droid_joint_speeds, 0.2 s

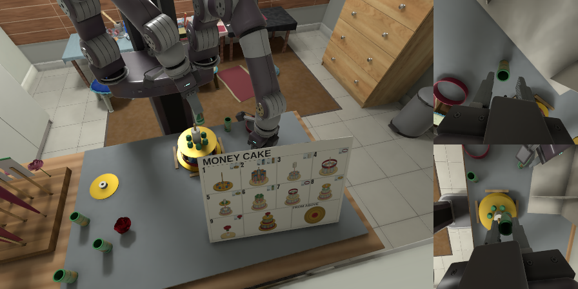R joints -38 6 27 88 9 45 -68, 387 100 278, 11 24 -97, 97 16 15, 26. L joints 13 33 26 80 0 41 17, 495 290 111, 0 0 -100, 50 -86 0, 44. Torso joints 670. Base. Camera 868 65 725, -58 11 -81, 23 97 -3

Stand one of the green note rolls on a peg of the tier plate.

[-0.14, 0.28, 0.02, -0.14, 0.13, 0.23, -0.58, 0.75, 0.00, 0.01, 0.00, -0.01, 0.00, 0.00, 0.00, 0.53, 0.000, 0.000, 0.000, 0.00]
